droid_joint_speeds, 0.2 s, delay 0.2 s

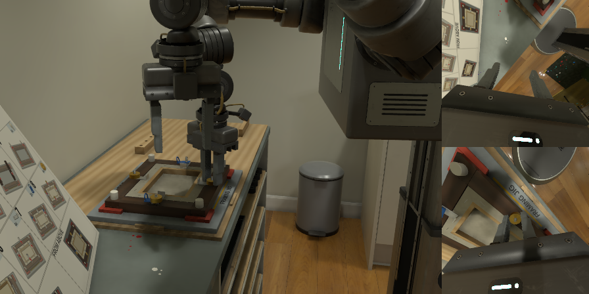R joints 94 2 -109 119 -71 -5 155, 371 -40 60, 0 0 -100, -76 65 0, 23. L joints 130 37 -119 135 -65 20 110, 397 250 236, 0 0 -100, -96 -28 0, 64. Torso joints 801. Base. Camera 300 968 472, 5 -95 -32, -100 -5 1

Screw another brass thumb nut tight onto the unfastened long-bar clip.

[0.00, 0.01, 0.00, -0.02, 0.01, 0.03, -0.03, 0.65, 0.00, 0.00, 0.00, 0.00, 0.00, 0.00, 0.00, 0.42, 0.000, 0.000, 0.000, 0.00]
